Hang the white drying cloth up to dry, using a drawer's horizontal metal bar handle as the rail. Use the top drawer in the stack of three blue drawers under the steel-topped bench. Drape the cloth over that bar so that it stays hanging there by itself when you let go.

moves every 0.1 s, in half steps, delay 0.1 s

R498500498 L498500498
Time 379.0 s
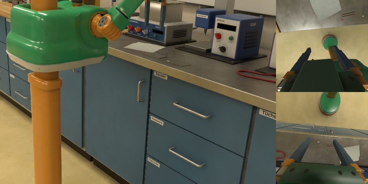C519 R518562636500600500433500575080e510511586 L467541684501600499567499425080e424507670

R498500498500528500500
R498500498500574500500
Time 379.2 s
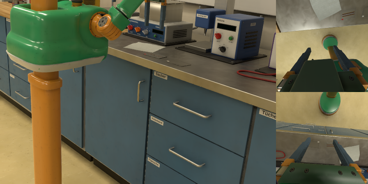C519 R518562636500600500435500576080e510511586 L467541684501600499567499425080e424507670

R500500498500604500500
R500500498500614500500e496498502
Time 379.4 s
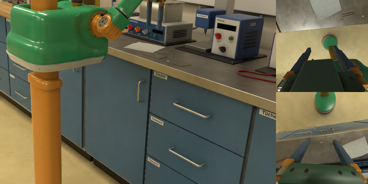C519 R518562636500600499462501593080e509511586 L467541684501600499567499425080e424507670

R498500498500614500500
R498500498500614500500e502502500
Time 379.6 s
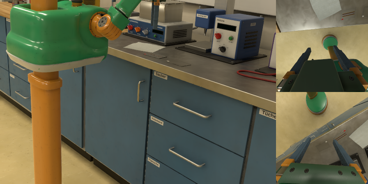C519 R518562636499600499513501599080e508510586 L467541684501600499567499425080e424507670

R498500498500614500500
R500500498500614500500e502502500
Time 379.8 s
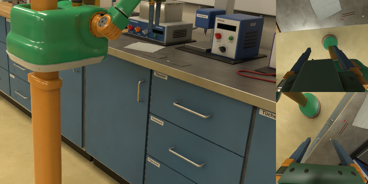C519 R518562636499600499543501590080e508510586 L467541684501600499566499425080e424507670

R498500498500614500500e504504500
R498500498500614500500e506506500
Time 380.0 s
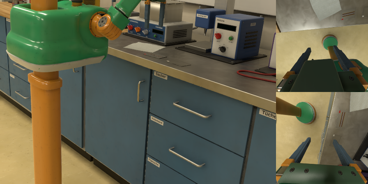C519 R518562636499600499576501565080e508510586 L467541684501600499567499425080e424507670

R498500498500614498500
R500500498500614498500e498500500
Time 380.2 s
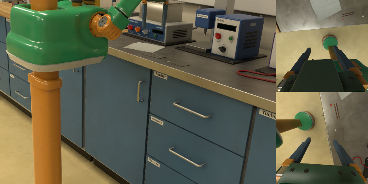C519 R518562636499600499596501529080e509510586 L467541684501600499567499425080e424507670

R499506512506586500500
R498514536516542497497e510510505
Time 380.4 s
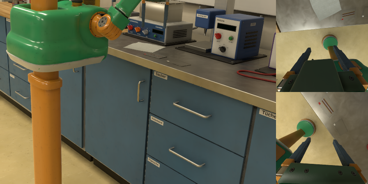C519 R518562637500600501599500485080e508510586 L467541684501600499567499425080e424507670

R498524562524514493500e511512509
R497532582531506490497
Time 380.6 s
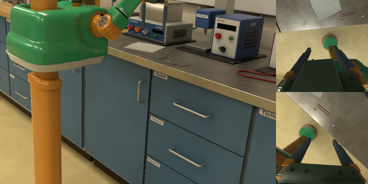C519 R518564641502600506598500479077e509511586 L467541684501600499567499425080e424507670

R497536592535506488500
R496534596537506488500
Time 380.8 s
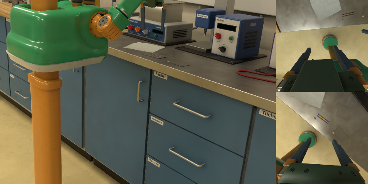C519 R518568650505598517597499477075e510512588 L467541684501600499566499425080e424507670

R496534598537504488500
R496534598537504486496
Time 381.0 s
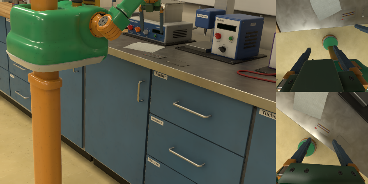C519 R517571660510595529596498474075e509513590 L467541684501600499567499425080e424507670

R498532596539506486500
R500532596539506488500
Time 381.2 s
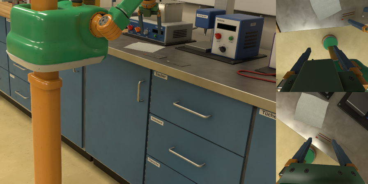C519 R517575671515590540596497471071e509514594 L467541684501600499567499425080e424507670

R500530596539506488500e485522549
R500530596539506486496e485530553
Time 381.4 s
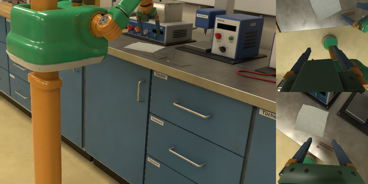C519 R517579681520584551595497468071e507515598 L467541684501600499567499425080e424507670

R498530594539504486500e483540557
R495530592537504486500e483552559
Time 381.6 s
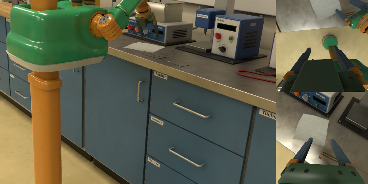C519 R517583693526573563594498465067e504520607 L467541684501600499567499425080e424507670

R495528592537504488500e490570561
R495528592537504488497e495590556 L500500496
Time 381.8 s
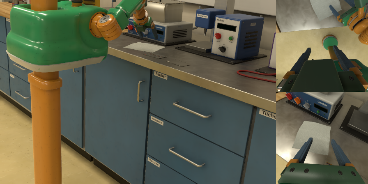C519 R516586701529566569593498463067e503523610 L467541684501600499566499425080e424507670

R499532578531504488500e499602546
R505536558521502491500e498600534
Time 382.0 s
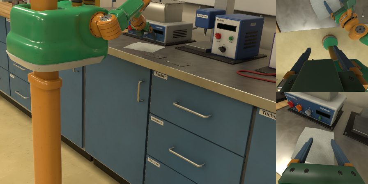C519 R515590710532556576592499461064e503532616 L467541684501600499567499425080e424507670

R510536537e491580523
R509532521e491564515
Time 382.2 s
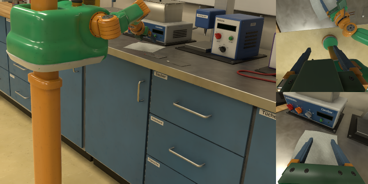C519 R516594716534551579592500461064e502542620 L467541684501600499567499425080e424507670

R507520510502500498500
hold
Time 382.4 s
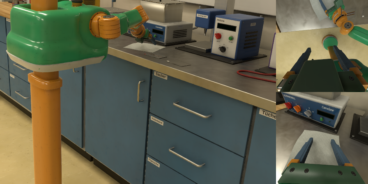C519 R517597719534550579592500461064e501550622 L467541684501600499566499425080e424507670

hold
hold
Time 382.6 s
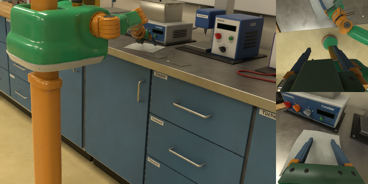C519 R517597719534550580592500461064e501551622 L467541684501600499567499425080e424507670

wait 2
R500500492
hold
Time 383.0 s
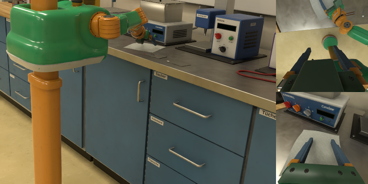C519 R517597719534550580592500461064e501551622 L467541684501600499566499425080e424507670

hold
R500498496
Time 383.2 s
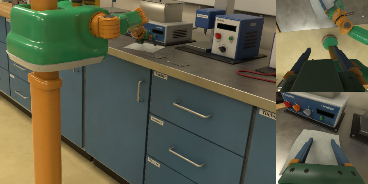C519 R517597718534550580592500461064e501550622 L467541684501600499566499425080e424507670

hold
R500500496
R500502496
R500506496
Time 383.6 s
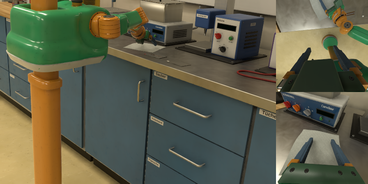C519 R517597718534550580592500461064e501550622 L467541684501600499567499425080e424507670

R500506496
R500506496
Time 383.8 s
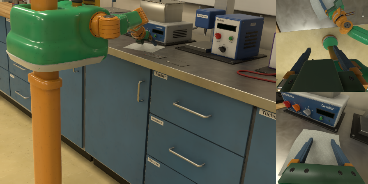C519 R517598718534550580592500461064e501551622 L467541684501600499567499425080e424507670

R498506496
R498506494
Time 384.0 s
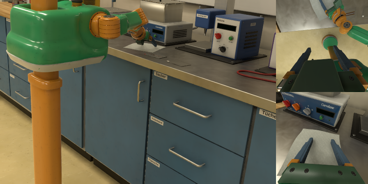C519 R517599718534550580592500461064e501552622 L467541684501600499567499425080e424507670

R500506494
R500508496
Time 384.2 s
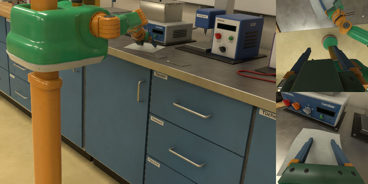C519 R517599718534550580592500461064e501552622 L467541684501600499567499425080e424507670

R500510496
hold
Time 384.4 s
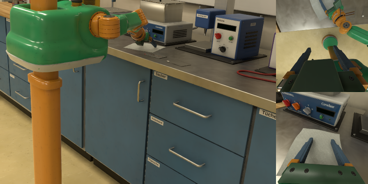C519 R517599718534549580592500461064e501552622 L467541684501600499566499425080e424507670

hold
hold
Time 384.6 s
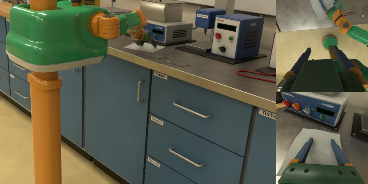C519 R517599718534549580592501461064e501553622 L467541684501600499566499425080e424507670

hold
R500508496496500500490
R500508494496500500490
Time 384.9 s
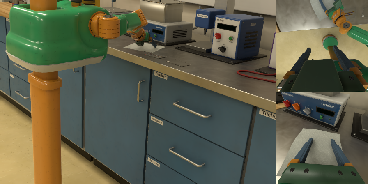C519 R517599718534549580592501461064e501553622 L467541684501600499566499425080e425507670

R500508494496500498490e504504498
R498508492e504510494
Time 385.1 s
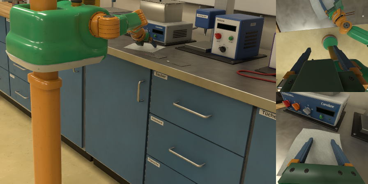C519 R517599718534549580592501460064e501553622 L467541684501600499567499425080e425507670

R500508492498500498490
R500508492498500500490
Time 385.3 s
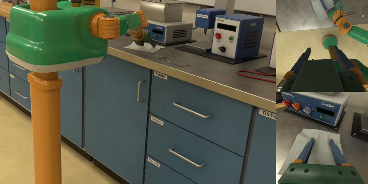C519 R516599718534549580592501461050e502554621 L467541684501600499567499425080e425507670

R500508492498500500490
R500508494496500498490
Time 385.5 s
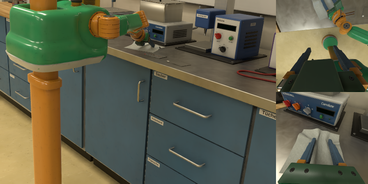C519 R516599717534549580592501460041e503553621 L467541684501600499567499425080e424507670

R500508494496500498490
R500508494498500500490
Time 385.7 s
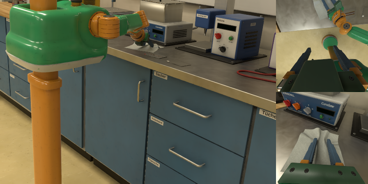C519 R516599717534549580592500461031e503553621 L467541684501600499567499425080e424507670

R500508492498500500490
R500508492496500500490
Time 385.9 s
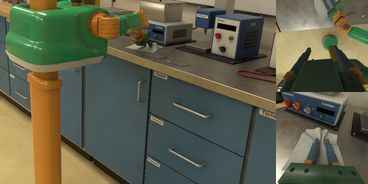C519 R516599717534549580592500461021e503553621 L467541684501600499567499425080e425507670

R500508494496500500490
R500508496498500500493
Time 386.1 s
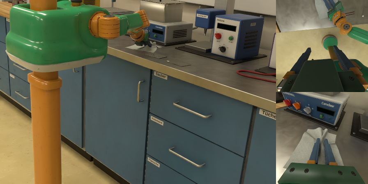C519 R516599717534549580592500461011e503553621 L467541684501600499566499425080e425507670

R500508496498500500494
hold
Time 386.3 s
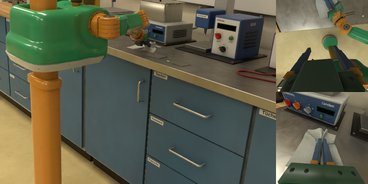C519 R516599716534549580592500461003e503553621 L467541684501600499566499425080e425507670

hold
R503484488
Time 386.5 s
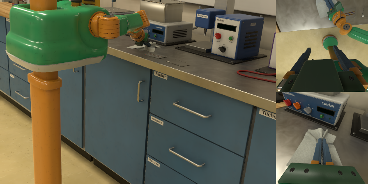C519 R516599716534549580592500461003e503553621 L467541684501600499566499425080e425507670

R509456477
R512426469498500502500
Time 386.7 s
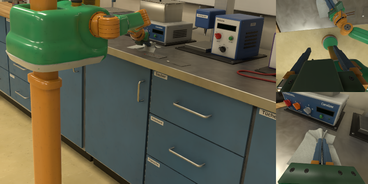C519 R517597715534550580592499461003e504552620 L467542684501600499566499425080e425507670

R514410459500496502500
R521420451506486500500e551442441
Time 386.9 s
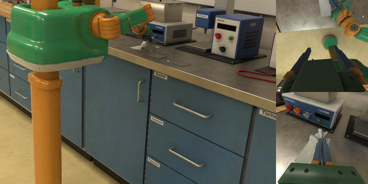C519 R518589712534550580592500461003e508546617 L467541684501600499567499425080e424507670

R529442446514476499500e562466424
R537456442518470499500
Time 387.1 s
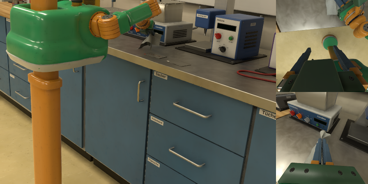C519 R521581707529548583594501467003e513539611 L467541684501600499567499425080e424507670

R538462440518468499500
R536462440520468497500
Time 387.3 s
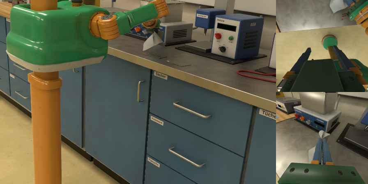C519 R525577702519542589597502478003e520538602 L467541684501600499566499425080e424507670

R535464440520466497500
R535464440520466497500
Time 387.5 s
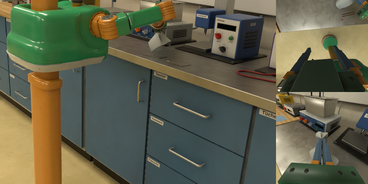C519 R529573696509535593599503489003e526539592 L467541684501600499566499425080e424507670

R534462438520468497500
R532468430520474497500e507498442
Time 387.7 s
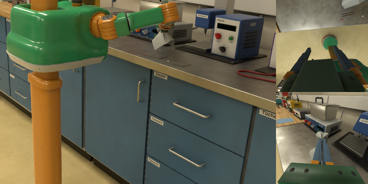C519 R533569689498528596600502501003e528539584 L467541684501600499567499425080e424507670

R525478422518482497500
R513496411518498497500
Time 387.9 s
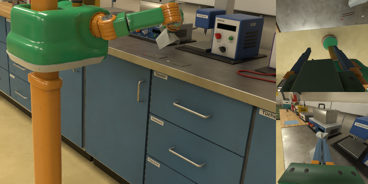C519 R537566682490522597600501510003e529539577 L467541684501600499566499425080e424507670

R502512400516510497500
R498520392516518497500
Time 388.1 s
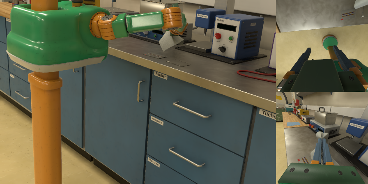C519 R538566673492515598600499509003e530542568 L467541684501600499566499425080e424507670

R495520390516518499500
R496522392514518499500
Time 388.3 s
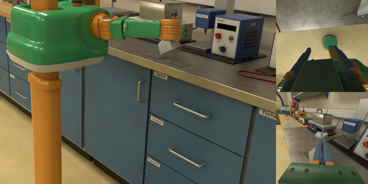C519 R538568658500508600600499500003e526553549 L467541683501600499566499425080e424507670

R496524394512518497500
R496524394512518495500
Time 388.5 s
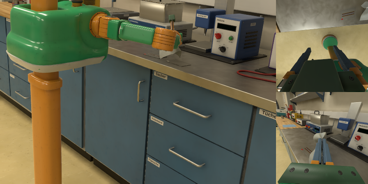C519 R539571647508503600600499493003e520556539 L467541683501600499566499425080e425507670

R496520394514518495500
R496518394516518497500
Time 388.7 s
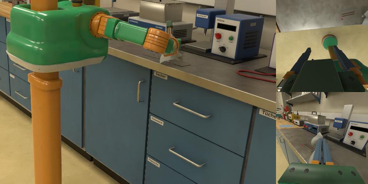C519 R539572638513500599599498487003e516555535 L467541683501600499566499425080e425507670

R496520392516518497500
R496520392516518497500
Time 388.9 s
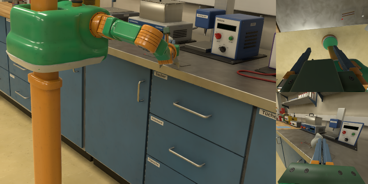C519 R539575624522493597598498478003e507551527 L467541683501600499566499425080e425507670

R498522396514520497500
R503534408508522500500
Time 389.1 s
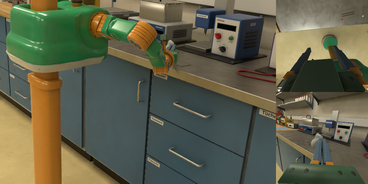C519 R539577613529487595596499471003e503549525 L467541683501600499566499425080e425507670

R507548423502524504500
R517566445494528506500
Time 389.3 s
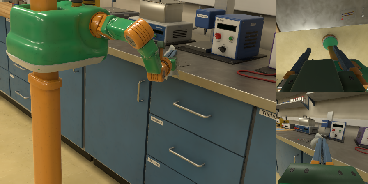C519 R540581606535487593594500465003e502548524 L467541683501600499566499425080e425507670

R522582461488532509500e531518516
R524590467485532511500e542524526
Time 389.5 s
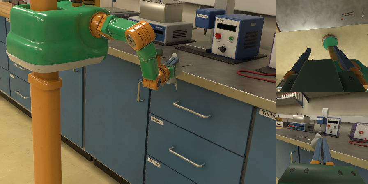C519 R542588601545490589589501455003e503549525 L467541683501600499566499425080e425507670

R524590465483532511500e542530526
R522590465483534511500e536536528
